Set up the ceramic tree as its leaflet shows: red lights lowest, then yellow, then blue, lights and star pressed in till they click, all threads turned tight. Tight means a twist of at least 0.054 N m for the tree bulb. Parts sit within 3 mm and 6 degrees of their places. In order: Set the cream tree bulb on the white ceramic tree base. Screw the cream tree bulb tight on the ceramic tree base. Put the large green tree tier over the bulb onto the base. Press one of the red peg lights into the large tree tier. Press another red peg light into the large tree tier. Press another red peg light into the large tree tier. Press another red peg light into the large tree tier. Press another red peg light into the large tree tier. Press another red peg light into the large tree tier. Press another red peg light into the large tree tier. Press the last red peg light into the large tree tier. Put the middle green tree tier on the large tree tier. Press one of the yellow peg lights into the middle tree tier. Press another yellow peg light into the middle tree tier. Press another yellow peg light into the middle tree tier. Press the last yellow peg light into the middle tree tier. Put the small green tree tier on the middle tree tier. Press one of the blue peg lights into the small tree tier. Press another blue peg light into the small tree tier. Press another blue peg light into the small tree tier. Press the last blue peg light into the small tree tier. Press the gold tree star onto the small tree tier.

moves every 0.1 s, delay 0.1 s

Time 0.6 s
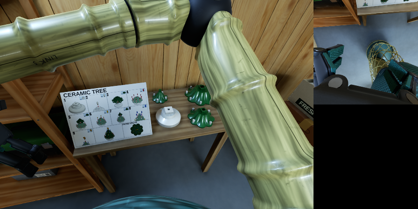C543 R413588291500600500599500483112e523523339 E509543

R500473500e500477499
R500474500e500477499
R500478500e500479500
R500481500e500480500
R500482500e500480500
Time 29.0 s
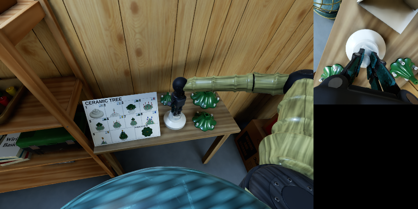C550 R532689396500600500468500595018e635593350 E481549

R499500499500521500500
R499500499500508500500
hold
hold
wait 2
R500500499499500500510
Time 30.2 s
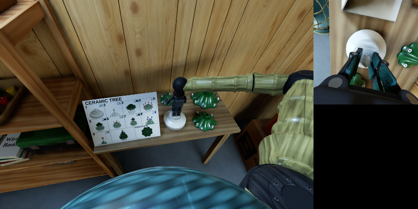C550 R532690396500600500493500600028e635594350 E481549

R500499500500467500500
R500499500500457500500e500499500
R500500500500452500500
R500500499500451500500
R499499500500450500500
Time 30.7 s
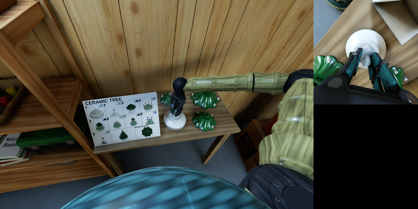C550 R532690396500600500429500570028e635592350 E481549

R499499500500450500500e499498501
R499500499500451500500
R500500499500451500500
R500499500500450500500e499498501
R499499500500451500500
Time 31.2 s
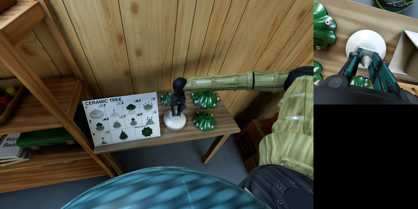C550 R532690396500600500402500483028e635590351 E481549

R499500499500451500500
R499499500500450501500
R500500500500450500500e499497501
R500500500500451500500
R499500499500451500500
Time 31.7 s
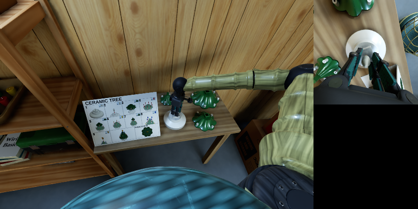C550 R532690396500600500457500410028e634588352 E481549

R499499500500451500500e501498500
R500499500500451500500
R500499500500451500500
R499499500500450500500
R499500499500450500500e501497500
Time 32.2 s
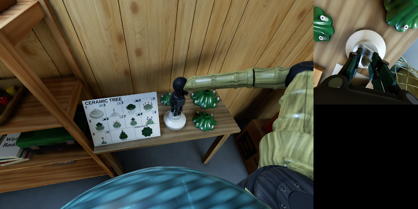C550 R532690396500600500547500412028e634586352 E481549

R500500499500450500500
R500499500500451500500
R499499500500451500500e499498501
R500500499500453500500
R500500499500459500500
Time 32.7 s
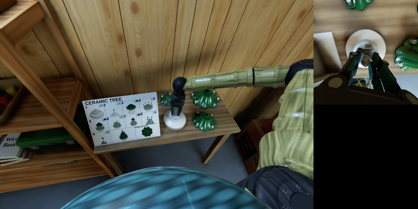C550 R532690396500600500599500486028e633584353 E481549

R500500500500470500500
R499499500500485500500
R499499500500496500500
hold
R500500499500500500487
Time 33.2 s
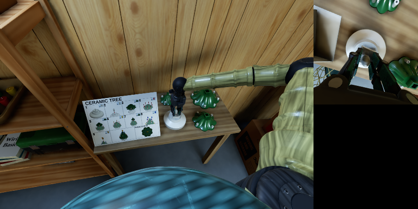C550 R532690396500600500597500523028e633583354 E481549

hold
hold
hold
R500500500500506500500
R500500500500519500495
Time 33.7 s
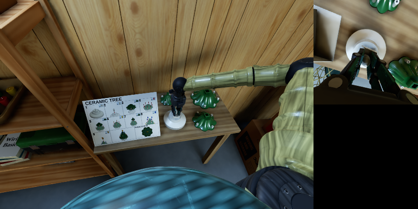C550 R532690396500600500598500522019e633583354 E481549

R500500500500532500500e502505498
R500500500500542500500
R500500500500547500500
R500500500500549500500e500505499
R500500500500549499500
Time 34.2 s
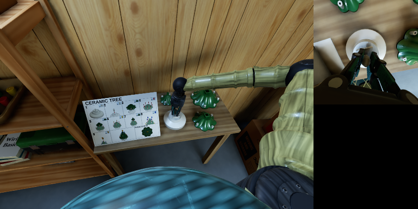C550 R532690396499600500588500453018e633584353 E481549

R500500500500550500500
R500500500500550500500e502506498
R501500500500550500500
R501500500500550500500
R500500500499549499500
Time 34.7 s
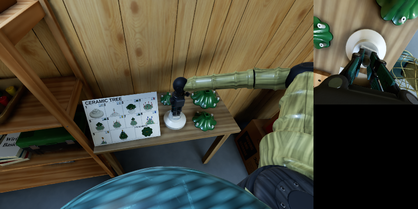C550 R532690396499600500513501401018e634586352 E481549

R500500499499549499500e501505499
R500500499500550500500
R500500499500549500500
R500500499500549500500
R500500499500550500500e501506498
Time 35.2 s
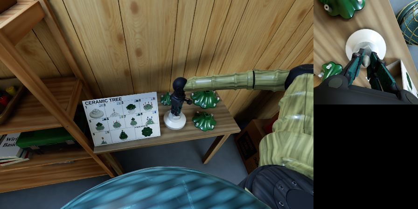C550 R532690396500600501428500431018e634588352 E481549

R500500499499550500500
R500500499499549500500
R500500499499549499500e501505499
R500500499500550499500
R500500499500550500500
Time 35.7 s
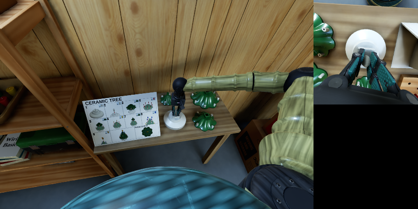C550 R532690396500600500402500518018e635591351 E481549

R500500499500549500500
R500500499500549500500e501506498
R500500499499550500500
R500500499499548500500
R500500499500542499500
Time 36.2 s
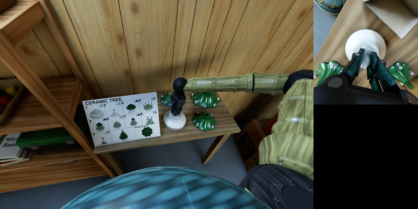C550 R532690396500600500458500591018e635593350 E481549

R500500499500532499500
R500500499499517500500
hold
hold
R500500499500499500510
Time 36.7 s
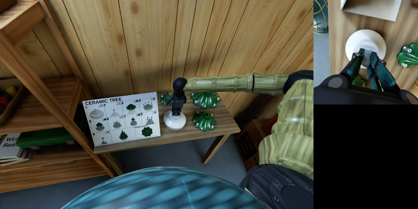C550 R532690396500600500495500600018e635593350 E481549

hold
hold
hold
R499499500500496500500e499503500
R499499500500483500500e500501500
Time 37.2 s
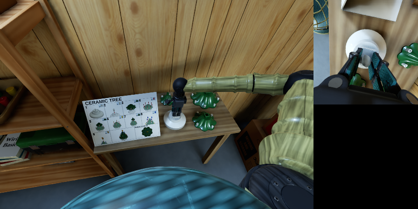C550 R532691396500600500494500600028e636593350 E481549

R500500500500469500500
R499500500500459500500
R499499500500453500500e499499501
R500500499501451500500
R500500499501450500500
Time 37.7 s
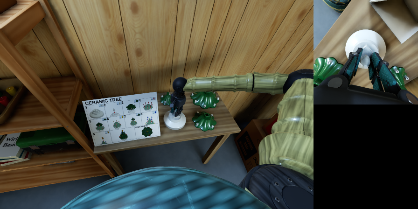C550 R532690396500600500431500573028e635593350 E481549

R500499500500450500500
R499499500500450500500e499498501
R499500499500451500500
R500500499500451500500
R499499500500451500500
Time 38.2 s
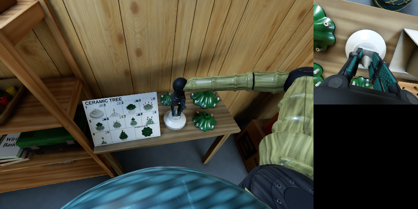C550 R532690396500600500401500487028e635591351 E481549

R499499500500450500500e499498501
R499500500500450500500
R500500500500450500500
R500499500501451500500
R499499499501451500500e500498500
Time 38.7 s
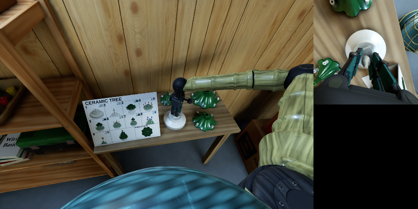C550 R532691396500600500453500412028e634588352 E481549

R499500499500451500500
R500500499499450500500
R500499500500451500500
R499499500500451500500e499498501
R499500500500451500500
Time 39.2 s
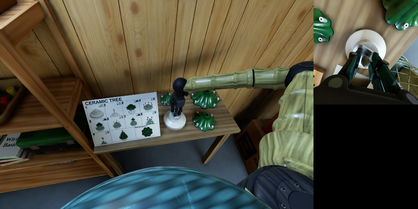C550 R532691396500600500544500410028e634586352 E481549

R500500500500450500500
R500499500500450500500e499497501
R500499500500451500500
R500500499500452500500
R499500499500458500500
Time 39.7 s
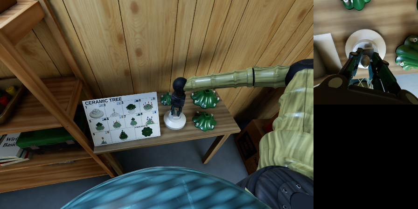C550 R532690396500600500599500483028e633584353 E481549

R499499500500467500500e500500500
R500499500500482500500
hold
hold
R499500500500500500487
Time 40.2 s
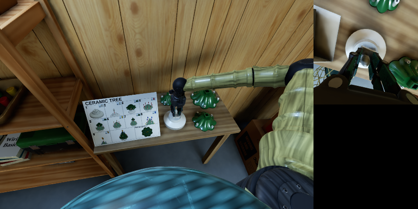C550 R532691396500600499597500523028e633584353 E481549

hold
hold
hold
R500499499500503500500
R500499499500516500495
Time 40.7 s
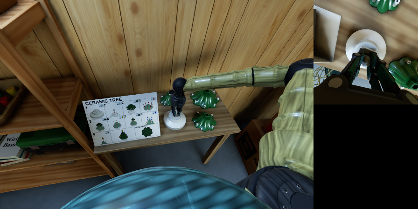C550 R532691396500600499597500522018e633584353 E481549

R500499499500530500500
R500499499500540500500
R500499499500547500500e502504498
R500499500500549500500
R500499500500549500500
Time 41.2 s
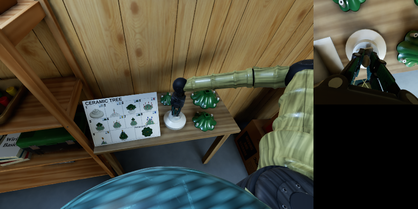C550 R532691396499600500590500456018e633585353 E481549

R500500500500549500500e502505498
R500500500500550500500
R500500499500550500500
R500500499500550499500e501504499
R500500499499549500500
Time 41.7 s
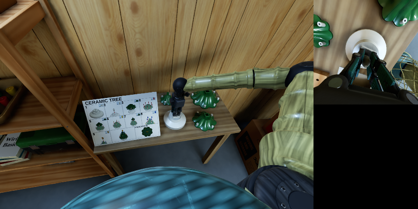C550 R532691396500600501517501401018e634586352 E481549

R500500499499549500500
R500500499500550500500e502505498
R500500499500550500500
R500500499499549500500
R500500499499549500500e500506499
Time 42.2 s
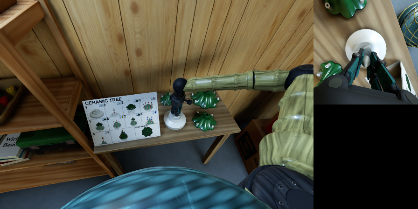C550 R532691396500600501430500429018e634589351 E481549

R500500499499550500500
R500500499500550500500
R500500499500549500500
R500500499499549500500e500505499
R500500499499550500500
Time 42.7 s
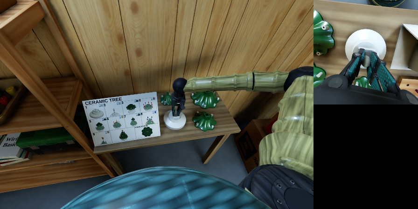C550 R532691396500600501401500515018e635590351 E481549

R500500499500550500500
R500500499500549500500e501506498
R500500499499549500500
R500500499499548500500
R500500499500543500500
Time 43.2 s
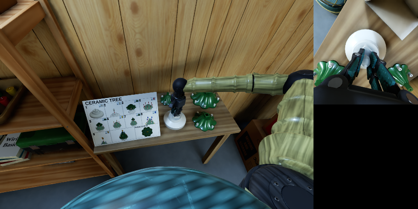C550 R532691396500600500454500589018e635593350 E481549

R500500499500535500500e500504499
R500500499499520500500
hold
hold
R500500499500500500510
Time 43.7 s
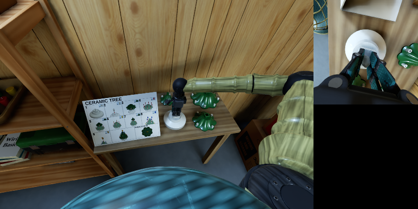C550 R532691396500600500494500600018e636594350 E481549

hold
hold
hold
R499499500499497499500
R499499500500485499500
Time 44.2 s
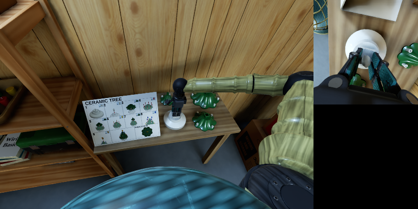C550 R532691396500600500494500600028e636594350 E481549

R499500500500472500500
R500500500500461500500e500500500
R500499500500454500500
R500499500500451500500
R499499500500450501500
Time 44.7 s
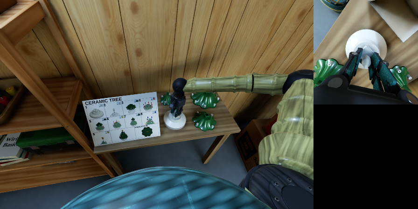C550 R532691396500600500434501575028e635593350 E481549

R499500499500450500500
R499499500501450500500e501497500
R499499500500451500500
R500500500500451500500
R499499500500450500500e501497500
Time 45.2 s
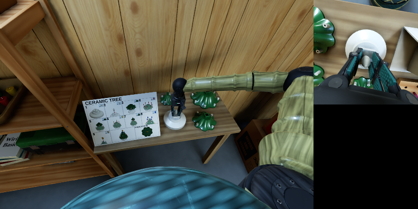C550 R532691396500600500400500491028e634591351 E481549

R499499499500450500500
R500500499500451500500
R500500500500451500500
R499500500500450500500e499498501
R499499500500450500500
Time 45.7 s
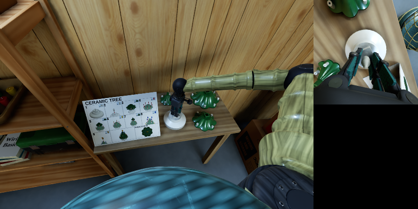C550 R532691396500600500449500414028e634588352 E481549

R500500499500451500500
R500499500500451500500e501496500
R500499499500450500500
R499499500500450500500
R499499500500451500500e499498501
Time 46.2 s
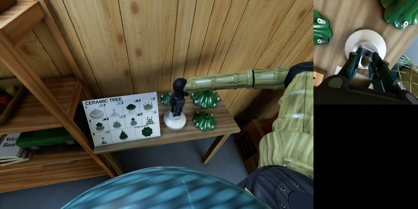C550 R532691396500600500541500409028e634586352 E481549

R500500500500451500500
R500500500500450500500
R499500500500451500500
R499499499500451500500e499497501
R500499499500457500500
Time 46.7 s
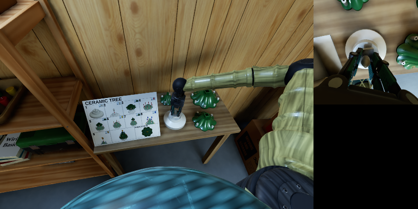C550 R532691396500600500598500479028e632584354 E481549

R501500500500465500500
R500500500500478500500
hold
hold
R499499500500500500487
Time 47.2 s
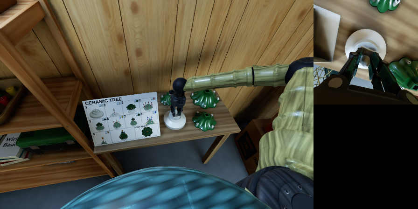C550 R532691396500600500597500523028e632583354 E481549

hold
hold
hold
R500500499500502500500
R500500499500512500495
R500500499500523500500e502504498
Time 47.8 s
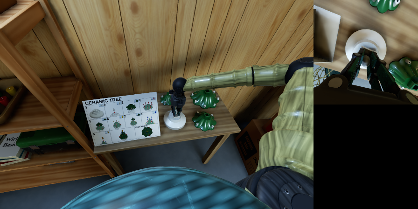C550 R532691396500600500597500522018e632583354 E481549

R500500499500518500500
R500500499500507500500
hold
hold
R500500499500520500500
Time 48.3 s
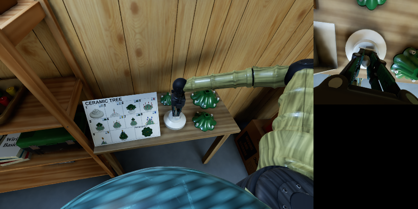C550 R532691396500600500600500499018e633584353 E481549

R500500499500541500500
R500500499500548500500e502505498
R500500499500548500500
R500500499500547500500
R500500500499548500500e500506499
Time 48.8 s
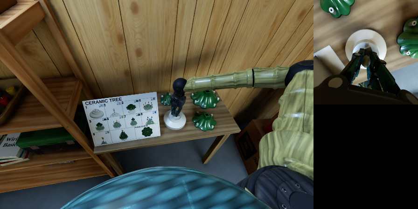C550 R532691396499600500578501438018e633585353 E481549

R500500500499548500500
R500500499500548500500
R500500499500548499500e501505499
R500500499499548500500
R500500499500547500500
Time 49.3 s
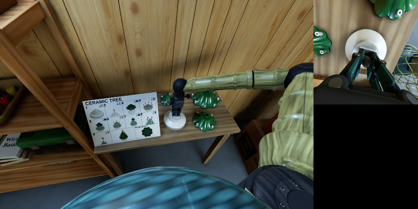C550 R532691396500600500498500400018e634588352 E481549

R500500499500547499500
R500500500499548500500e502505498
R500500499499548500500
R500499499500548500500
R500499499500548500500e500504499
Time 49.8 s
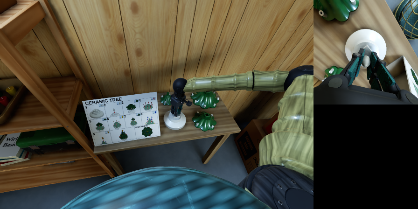C550 R532691396500600500420500440018e634590351 E481549

R500499499499548500500
R500499499499547500500
R500499499500548499500e501504499
R500499499500546499500
R500499499499538500500
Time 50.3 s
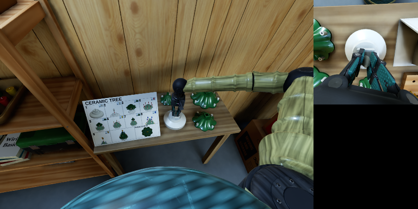C550 R532691396500600501404500527018e635591351 E481549

R500499499499528500500
R500499499500524500500
R500499499500524500500e500504499
R500499499500524500500
R500499499500524500500
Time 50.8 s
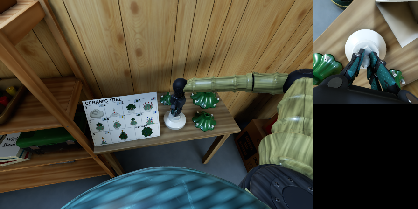C550 R532691396500600500434500575018e635593350 E481549

R500500499499524499500
R500500499499524499500
R500500499500524500500e501505498
R500500499500522500500
R500500499500514500500
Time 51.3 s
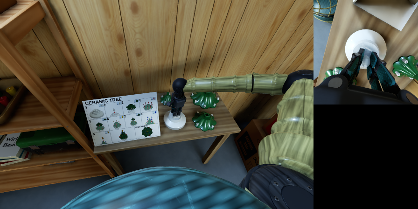C550 R532691396500600500472500596019e635594350 E481549

hold
hold
R500500499500501500538
hold
hold
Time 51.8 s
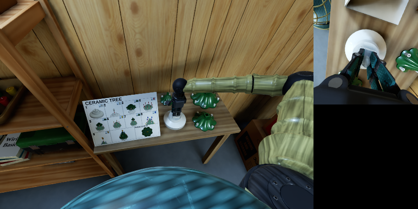C550 R532692396500600500485500599021e635595350 E481549

hold
hold
hold
R500488500
R500476501
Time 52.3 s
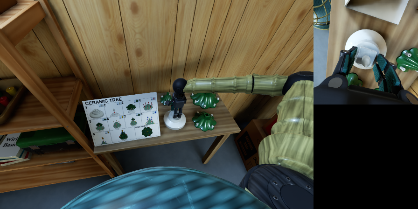C550 R532691396500600500485500599056e635595350 E481549

R503470503500497500500
R507471506500494500500
R515482513500489500500
R522494519500484499500
R525500521499482499500
